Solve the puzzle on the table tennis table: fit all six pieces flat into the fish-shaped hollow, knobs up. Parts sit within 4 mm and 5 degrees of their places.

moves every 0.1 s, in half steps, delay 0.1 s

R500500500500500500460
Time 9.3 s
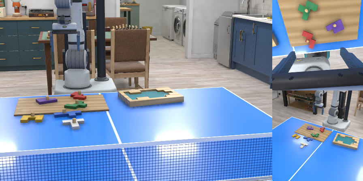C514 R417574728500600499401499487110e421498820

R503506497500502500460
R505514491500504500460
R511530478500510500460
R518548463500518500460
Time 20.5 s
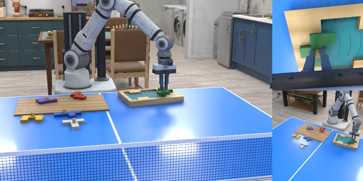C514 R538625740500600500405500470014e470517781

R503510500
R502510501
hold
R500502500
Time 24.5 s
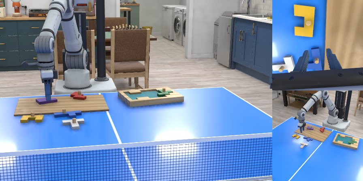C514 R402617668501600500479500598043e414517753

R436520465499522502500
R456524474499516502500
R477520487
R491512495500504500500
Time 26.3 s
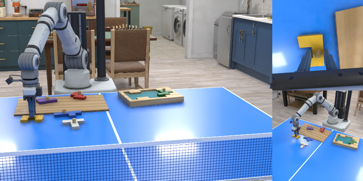C514 R389633661500600500494500600027e406529741

hold
R500500500500500500474
hold
hold
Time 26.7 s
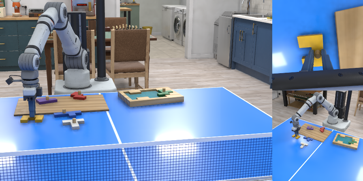C514 R389633661500600500494500600015e406529740

hold
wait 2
R502486501
R503468503
R511436506499496502500
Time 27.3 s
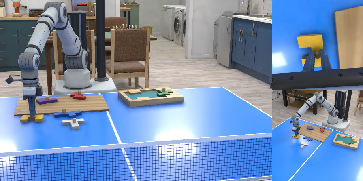C514 R389632661500600500494500600014e406529741

R525416513500490500500
R557410529500478500500
R588422544500466500500
R612448556500458500500
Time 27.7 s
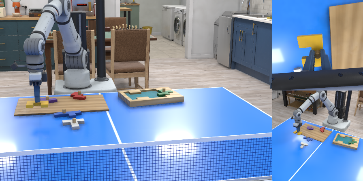C514 R397616665500600499484501599014e409522748

R622474562503454500500
R626494565503450500500
R628500564501450498500
R628500564501450498500
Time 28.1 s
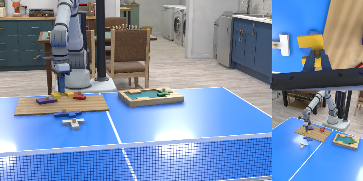C514 R421611677499600500453500588014e420513760

R628500564501452498500
R628500564501452498500
R627500566500450497500
R627500563500450497500
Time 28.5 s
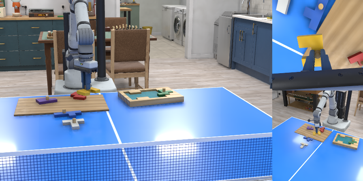C514 R447611690499600500426500567014e429508769

R628500564501450498500
R628502564500452500500
R628502564500452500500
R630500563501452498500
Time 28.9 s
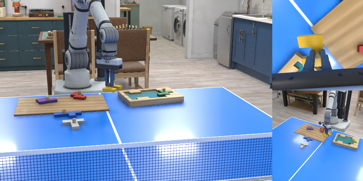C514 R473611703499600499408500538014e437506775

R630498563501450498500
R630500563501450498500
R627502563501450498500
R624508561501452498500
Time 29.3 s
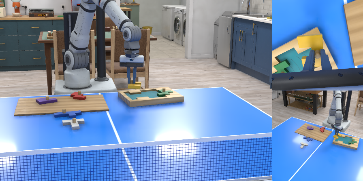C514 R499611716499600499400499504014e446507779

R616516557501456498500
R598530547501464498500
R576542537501472498500
R547548521501482498500
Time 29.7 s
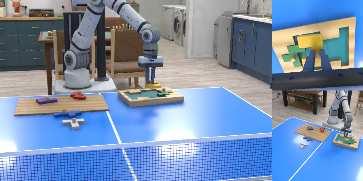C514 R521615726499600500403499476014e458511779

R524546512501490498500
R510532503
R502518501
R500506500
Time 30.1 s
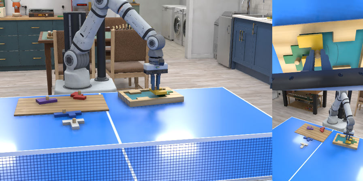C514 R526623728500600501405500469014e464515777

hold
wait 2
R500502500499500502500
R498504499
R500506500
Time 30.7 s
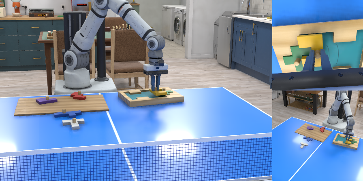C514 R526624728500600500405500469014e464515777

R499508502
R499510502
R500510500
R501510498
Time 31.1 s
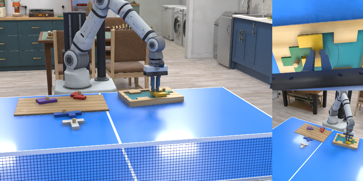C514 R526625729499600500405499469014e465515777

R503510500
R502510501
R502510501
R500506500
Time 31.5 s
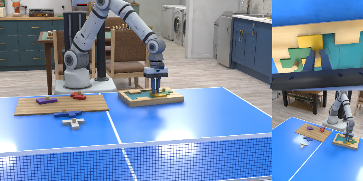C514 R526627729499600500405499469014e466516776

hold
R500500500
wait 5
R500500500500500500514
R500500500500500500513
hold
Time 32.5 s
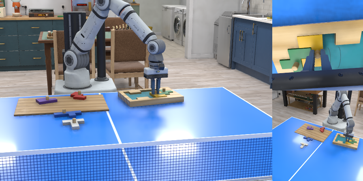C514 R526628729500600500405500469014e466516776

hold
hold
hold
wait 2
R497486500
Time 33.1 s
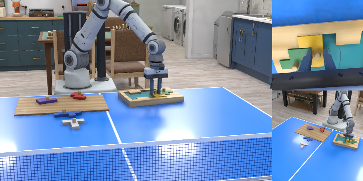C514 R526628729500600500405500469027e466516776

R493470499500502500516
R470452496500510500500
R441444493500518500500
R404456491500528500500
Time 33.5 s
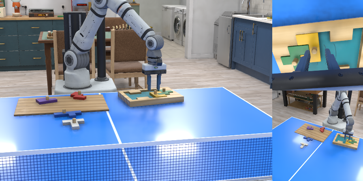C514 R522621728500600500404500473041e463514778

R378474488500536500500
R364490486500542500500
R362496485500542500500
R361500486499542502500
